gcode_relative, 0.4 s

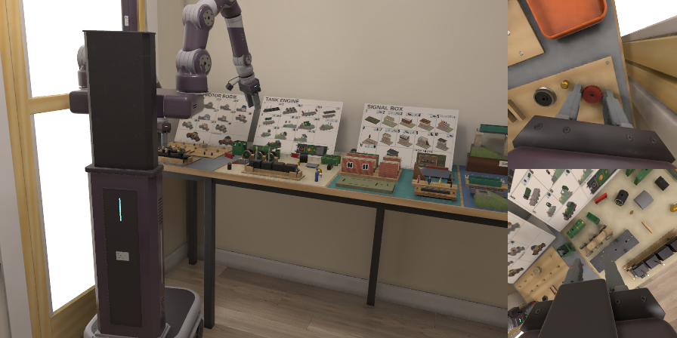R 407 -372 258, 38 -20 -90, -71 -69 -14, 40. L 571 112 13, -1 0 -100, 69 73 -1, 40. Base. Camera -1591 -627 507, 96 12 -26, 13 -99 3

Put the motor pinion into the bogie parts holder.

T2 G91 G1 X0.4 Y0.4 Z8.5 A0.0 B0.0 C0.0 S46.9
